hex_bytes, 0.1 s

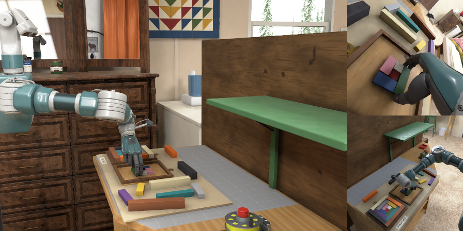R -159 486 1381, 0 100 1, 34 0 -94, 72, tips 15 4 125, 23 91 125, 7 91 125, -10 43 56, -22 42 51. Base. Camera 517, 0 19 98, 100 1 0

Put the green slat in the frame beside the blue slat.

8008008008008008003E480C7F280080081A80080081A800800800800800800800800800800
